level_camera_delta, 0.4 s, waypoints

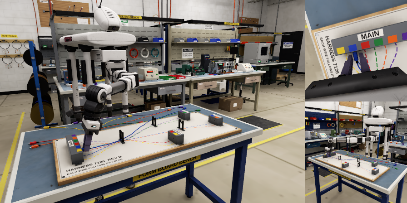R -279 384 751, -23 96 -13, -47 1 88, 21. Base. Camera 437, 0 25 97, 100 1 0

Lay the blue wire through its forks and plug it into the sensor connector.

R502470501500500500505 B500500500
